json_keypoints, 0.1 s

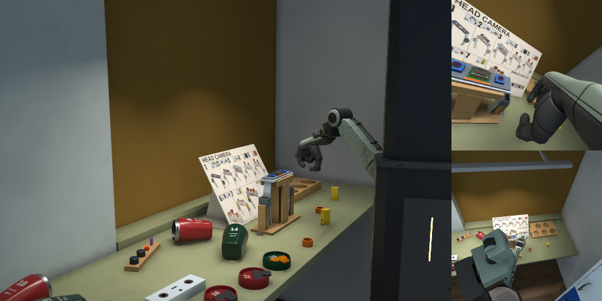R 429 353 983, 9 9 -99, 69 71 13, 18, tips 22 30 129, 23 81 131, 8 53 89, -13 49 80. Base. Camera -1279 189 1327, 95 28 -16, 28 -96 -1
{"arm": {"points": [417.7, 342.9, 1102.4, 415.8, 339.7, 981.0, 441.8, 366.5, 985.7], "thumb": [21.9, 30.5, 129.0], "index": [22.8, 81.5, 130.7], "middle": [8.2, 52.8, 89.2], "ring": [-13.4, 48.8, 79.5]}, "base": [0.0, 0.0, 0.000]}

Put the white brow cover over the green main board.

{"arm": {"points": [417.4, 343.4, 1102.4, 415.5, 340.1, 981.0, 441.7, 367.1, 985.7], "thumb": [22.0, 30.3, 129.0], "middle": [8.2, 52.8, 88.8], "ring": [-13.5, 49.0, 79.2]}, "base": [-55.1, 1.6, -0.060]}
